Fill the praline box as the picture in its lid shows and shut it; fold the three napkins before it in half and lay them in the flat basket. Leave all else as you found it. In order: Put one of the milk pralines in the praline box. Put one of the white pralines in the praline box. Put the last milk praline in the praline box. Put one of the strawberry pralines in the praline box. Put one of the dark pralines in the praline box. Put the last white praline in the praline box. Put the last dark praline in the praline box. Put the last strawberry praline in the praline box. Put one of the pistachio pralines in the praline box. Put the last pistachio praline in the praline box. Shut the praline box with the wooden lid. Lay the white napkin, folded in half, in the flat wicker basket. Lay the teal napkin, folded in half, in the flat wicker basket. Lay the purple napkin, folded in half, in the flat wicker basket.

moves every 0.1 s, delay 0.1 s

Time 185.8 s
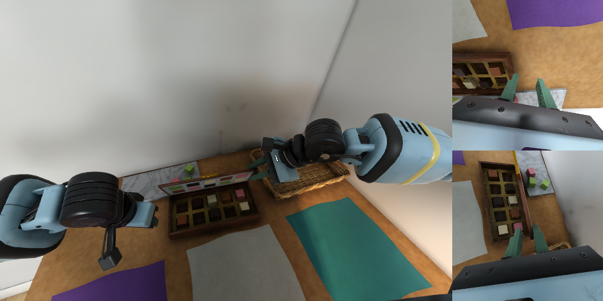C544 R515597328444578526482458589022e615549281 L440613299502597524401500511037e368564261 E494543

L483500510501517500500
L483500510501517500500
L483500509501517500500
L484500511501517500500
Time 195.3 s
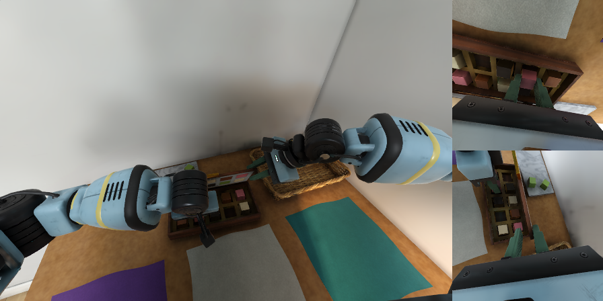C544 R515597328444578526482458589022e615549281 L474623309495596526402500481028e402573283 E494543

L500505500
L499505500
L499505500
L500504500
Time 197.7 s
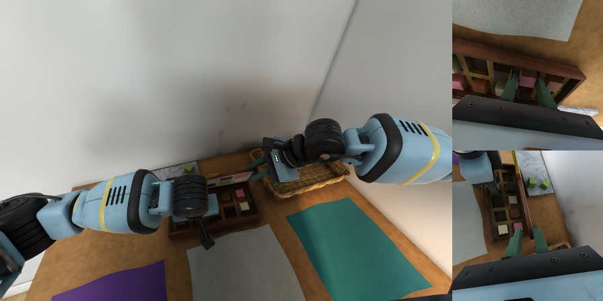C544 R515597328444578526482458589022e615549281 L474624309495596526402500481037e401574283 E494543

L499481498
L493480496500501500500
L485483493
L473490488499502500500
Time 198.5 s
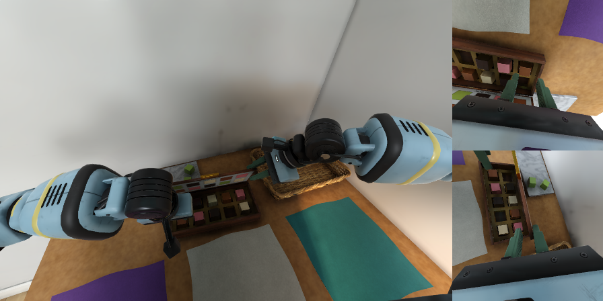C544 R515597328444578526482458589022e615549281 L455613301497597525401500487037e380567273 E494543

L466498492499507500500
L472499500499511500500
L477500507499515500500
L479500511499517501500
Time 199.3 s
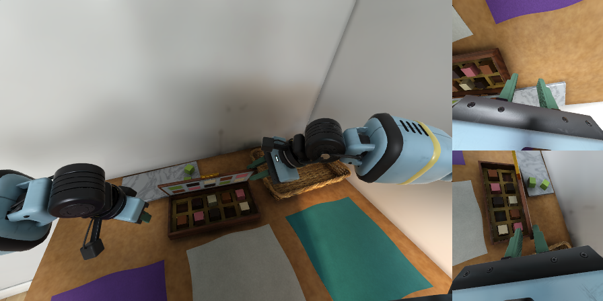C544 R515597328444578526482458589022e615549281 L433613304506597522404500526040e362560254 E494543

L485501520500514501500e497493497
L490502529500509501500
L494503538500505500500
L496504543500504500500
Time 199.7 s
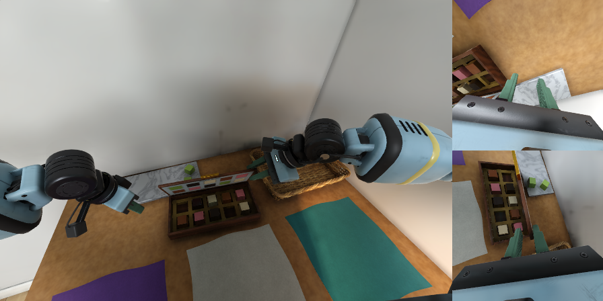C544 R515597328444578526482458589022e615549281 L427614315510597520410500543040e364559257 E494543

L497503544500504500500
L497503543500503500500
L498503543500503500500
L503504538500503500500e521499524
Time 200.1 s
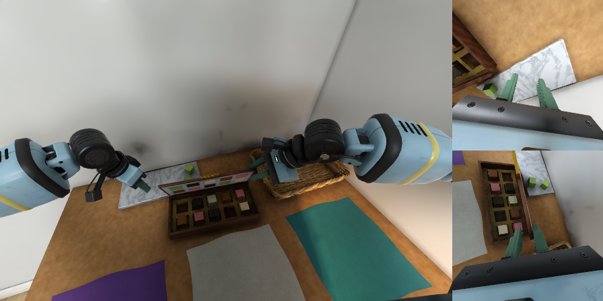C544 R515597328444578526482458589022e615549281 L426615332511598519412500547040e370561265 E494543

L510503532
L519502525501501500500
L526502520
L529502516
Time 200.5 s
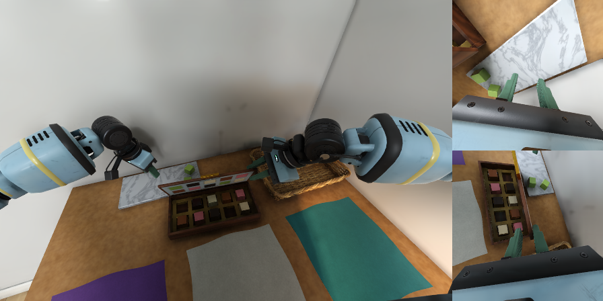C544 R515597328444578526482458589022e615549281 L431616347512597519414501550040e380561275 E494543

L530501514
L531501512
L532501510
L532501510
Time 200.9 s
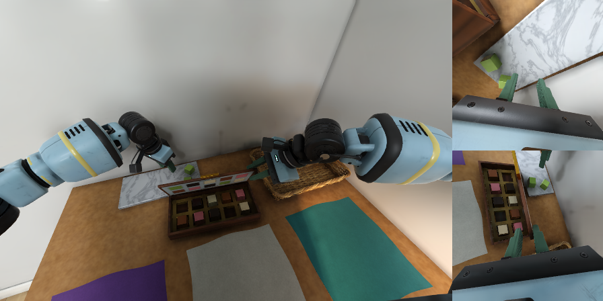C544 R515597328444578526482458589022e615549281 L446617354512597519414500550040e394562284 E494543

L530502510e526497514
L526506507
L520511505
L511515502
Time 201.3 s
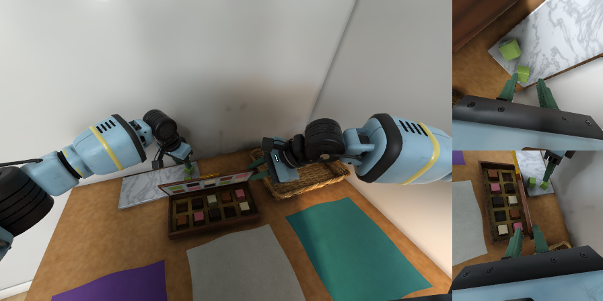C544 R515597328444578526482458589022e615549281 L457618357511597519414500550040e402562287 E494543

L503515501
L500512500
L500506500500500500500
L500503500
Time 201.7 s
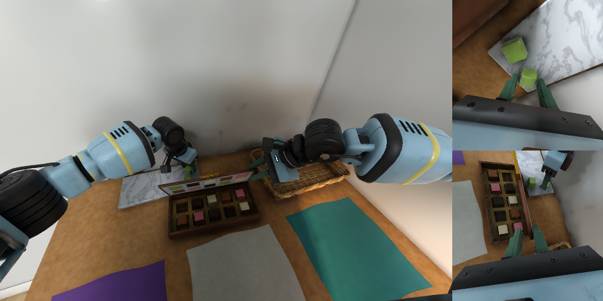C544 R515597328444578526482458589022e615549281 L460625358512597519414500550040e406565288 E494543

L500501500
hold
hold
L500500500500500500497
hold
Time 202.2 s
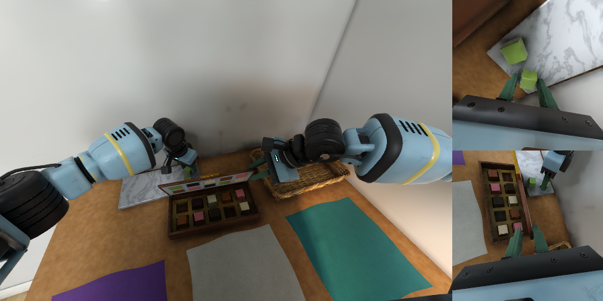C544 R515597328444578526482458589022e615549281 L460625358511597519414500550040e406565288 E494543

hold
L500500500500500500497
hold
L500500500500500500497
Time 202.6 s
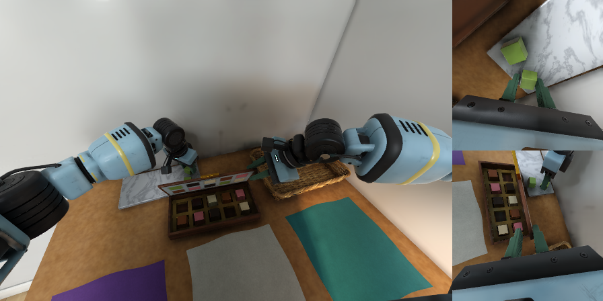C544 R515597328444578526482458589022e615549281 L460625358511597519414500550034e406565288 E494543

hold
L500500500500500500497
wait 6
L499496500
L499492500
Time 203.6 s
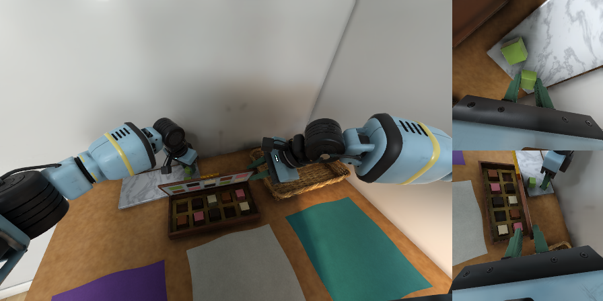C544 R515597328444578526482458589022e615549281 L460625358511597519414500550029e406565288 E494543

L497486499
L492483498
L480486495
L468492490
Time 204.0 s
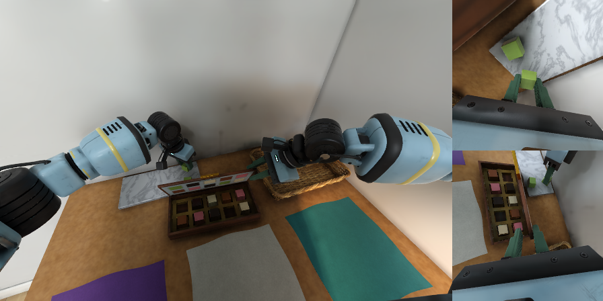C544 R515597328444578526482458589022e615549281 L455618357511597520414500550029e401562287 E494543

L460496488e466496484
L458497486e466495482
L459497484
L461498480
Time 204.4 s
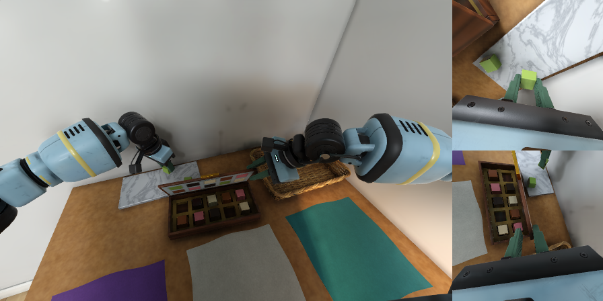C544 R515597328444578526482458589022e615549281 L438617351511597520414500550029e386561279 E494543

L466498476
L472497473500499500500
L485496466500498500500
L497496460500497500500e477495476
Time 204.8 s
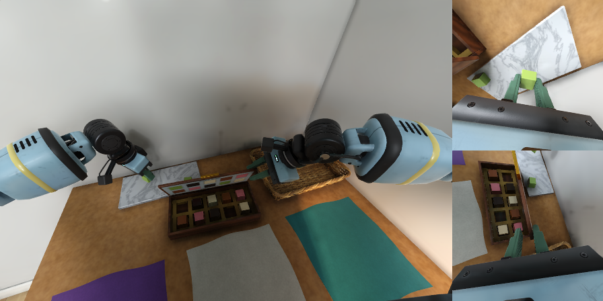C544 R515597328444578526482458589022e615549281 L426615338511597520413500549029e372561267 E494543

L503496457500496501500
L503496456499496500500
L503496456499496500500
L504496458500496500500
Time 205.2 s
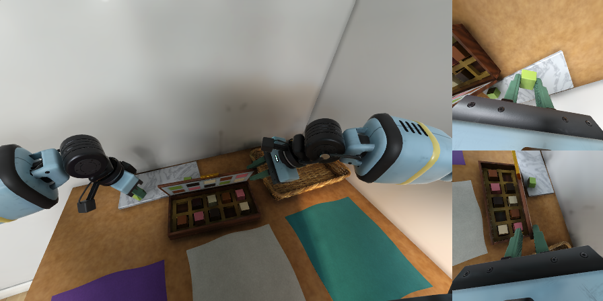C544 R515597328444578526482458589022e615549281 L426613319510597520410500544029e364559257 E494543

L507497463500494500500
L509498470500491500500
L513499480499488500500e501500502
L516500488499485500500e506501511
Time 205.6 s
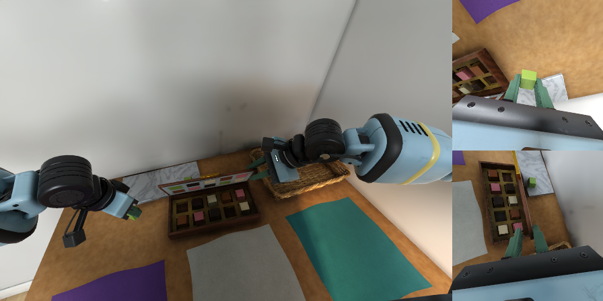C544 R515597328444578526482458589022e615549281 L429612306507597522406500534029e361559253 E494543

L518500491500483500500
L518500490500483500500
L517499490500483499500
L517500490500483499500
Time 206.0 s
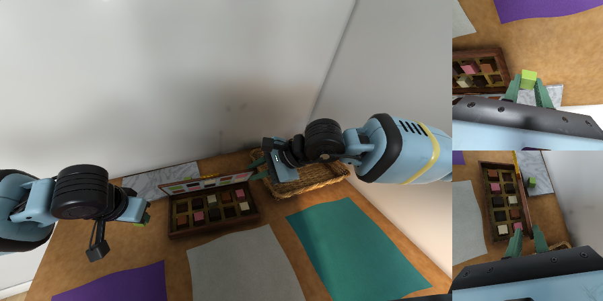C544 R515597328444578526482458589022e615549281 L438612300501597522400500506029e366562260 E494543

L517500490500483500500
L519500491500484500500
L525501497500489500500
L533501504500494500500
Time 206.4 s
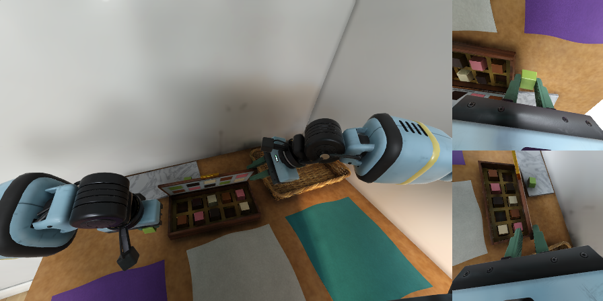C544 R515597328444578526482458589022e615549281 L445612297497597522401500485029e372565265 E494543

L539501509500497500500e536505531
L542501512
L543500513
L542501512
